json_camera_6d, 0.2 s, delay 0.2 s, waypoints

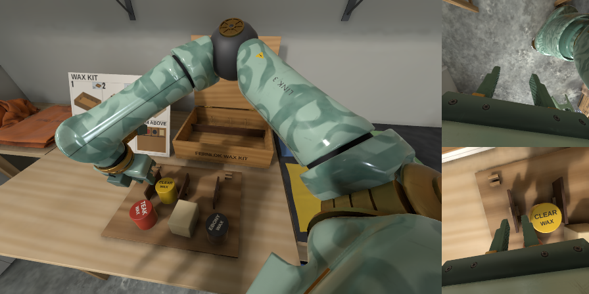R -212 92 441, 5 51 86, 99 8 -10, 23. L -342 207 60, 0 77 64, 91 26 -31, 54. Base. Head -46 40. Camera 435, 0 -77 -64
{"right": {"position": [-0.212, 0.092, 0.441], "rotation": [0.121, -0.855, 0.505, 0.991, 0.079, -0.105], "gripper": 0.023}, "left": {"position": [-0.342, 0.207, 0.060], "rotation": [0.405, -0.584, 0.704, 0.914, 0.257, -0.313], "gripper": 0.054}, "base": [0.000, 0.000, 0.000], "head": [-0.802, 0.699]}

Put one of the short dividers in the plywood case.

{"right": {"position": [-0.213, 0.097, 0.448], "rotation": [0.118, -0.853, 0.509, 0.992, 0.078, -0.099], "gripper": 0.020}, "left": {"position": [-0.342, 0.206, 0.060], "rotation": [0.400, -0.584, 0.706, 0.916, 0.257, -0.307], "gripper": 0.054}, "base": [0.000, 0.000, 0.001], "head": [-0.803, 0.702]}
